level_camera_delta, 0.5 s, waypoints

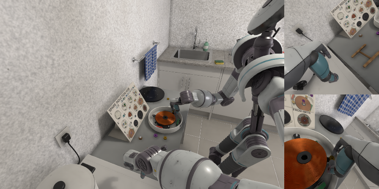R 236 870 1010, -2 100 -1, -25 0 97, 10, tips 24 36 133, 26 78 136, 9 56 78. L -66 747 433, -1 100 0, 77 1 -63, 50, tips 21 -10 153, 21 -106 155, 8 -54 93. Base. Camera 1702, -2 56 83, 100 4 0

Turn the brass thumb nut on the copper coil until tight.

R498501501500457501504t500498501i499505500m500498512 L500500500500500500499t500500500i500500500m500500499 B500500500
